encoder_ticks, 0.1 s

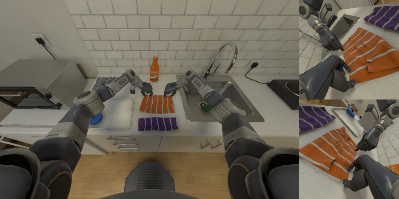R joints 21 66 -69 31 98 -71 -94, 633 -157 926, 13 0 -99, 1 100 0, 15, tips 14 26 125, 15 68 126, 6 44 74, -10 41 66, -22 39 59. L joints 5 70 -78 25 108 -61 -87, 638 17 925, 13 0 -99, 1 100 0, 15, tips 14 -26 125, 15 -69 126, 7 -43 74, -10 -41 66, -21 -39 60. Torso joints 685. Base. Head 0 52. Camera 108 -1 1540, 62 0 -78, 0 -100 0
2292,2800,1265,2401,3161,1243,977,15,14,26,125,15,68,126,6,44,74,-10,41,66,-22,39,59,2103,2840,1156,2336,3278,1355,1063,15,14,-26,125,15,-69,126,7,-43,74,-10,-41,66,-21,-39,60,685,0,0,2048,2047,2634

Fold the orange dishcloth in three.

2287,2798,1267,2388,3164,1243,968,7,15,32,125,16,62,126,6,44,74,-10,41,65,-22,39,59,2097,2839,1158,2323,3278,1353,1056,7,15,-31,125,15,-63,126,7,-43,74,-10,-41,66,-21,-39,60,685,0,0,2048,2047,2634
